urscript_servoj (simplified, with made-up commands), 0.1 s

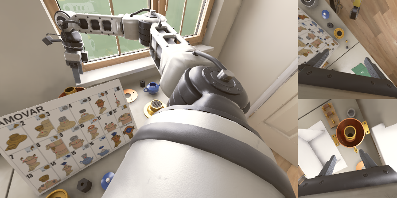R joints 104 54 -101 74 -76 80 -24, 548 -343 256, 16 17 -97, 68 -74 -1, 71. L joints 106 34 -85 107 -73 100 -105, 390 103 320, 0 0 -100, 0 100 0, 110. Torso joints 399. Base. Head -66 43. Camera 74 -75 526, 30 -66 -69, -91 -41 0
right: servoj([1.8079, 0.9468, -1.7565, 1.2874, -1.3329, 1.4047, -0.4154])
right: rq_move(90)
left: servoj([1.8497, 0.5900, -1.4781, 1.8631, -1.2745, 1.7368, -1.8318])
left: rq_move(0)
set_torso([0.399])
set_base([0.000, 0.000, 0.0000])
set_head([-1.1434, 0.7577])

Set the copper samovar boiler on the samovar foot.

right: servoj([1.7237, 0.7766, -1.7371, 1.0467, -1.3058, 1.3687, -0.5861])
set_base([0.000, 0.000, -0.0001])
